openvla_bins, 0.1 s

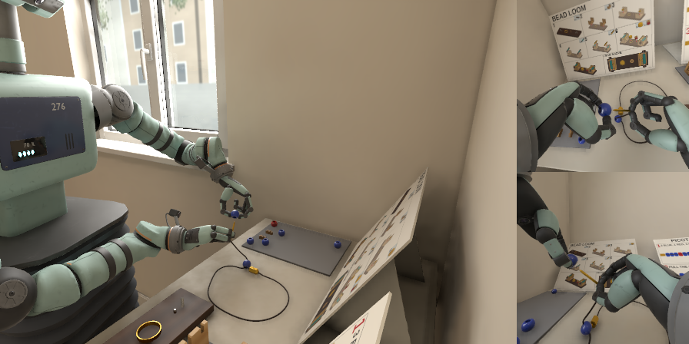R -63 164 701, 82 28 49, 56 -36 -74, 0, tips 16 33 91, 16 44 92, 5 38 52. L -61 122 737, -12 98 -18, -99 -11 6, 7, tips 15 -25 90, 15 -52 91, 5 -37 53. Base. Camera 1242, 0 -96 -27

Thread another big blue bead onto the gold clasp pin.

128 128 128 128 128 128 0 128 128 128 128 128 128 128 128 128 128 130 128 130 129 129 0 128 128 128 128 128 128 128 128 128 128 128 128
